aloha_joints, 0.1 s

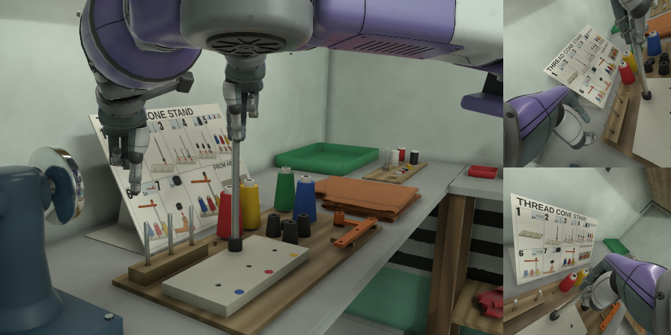R joints 127 -12 -94 70 74 -114 132, 510 99 248, 2 -2 -100, 56 -83 2, 5, tips 14 37 124, 25 59 126, 6 56 125, -10 43 56. L joints 128 62 -108 90 105 -45 -18, 576 273 184, 0 0 -100, -77 64 0, 10, tips 15 -29 124, 15 -64 125, 6 -43 75, -10 -40 66. Torso joints 417. Base. Camera 41 734 360, 55 -81 -21, -82 -57 1
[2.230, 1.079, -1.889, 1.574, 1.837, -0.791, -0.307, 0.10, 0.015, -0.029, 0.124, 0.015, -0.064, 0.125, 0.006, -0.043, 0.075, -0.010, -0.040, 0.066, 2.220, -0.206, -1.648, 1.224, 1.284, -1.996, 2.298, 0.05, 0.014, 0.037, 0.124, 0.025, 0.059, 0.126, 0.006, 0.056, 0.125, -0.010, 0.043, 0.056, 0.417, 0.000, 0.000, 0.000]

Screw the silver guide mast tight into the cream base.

[2.229, 1.079, -1.889, 1.574, 1.838, -0.790, -0.307, 0.10, 0.014, -0.029, 0.124, 0.015, -0.064, 0.126, 0.006, -0.043, 0.075, -0.010, -0.040, 0.066, 2.237, -0.187, -1.662, 1.254, 1.301, -1.960, 2.267, 0.07, 0.014, 0.036, 0.124, 0.025, 0.060, 0.126, 0.006, 0.057, 0.125, -0.010, 0.043, 0.056, 0.417, 0.000, 0.000, 0.000]
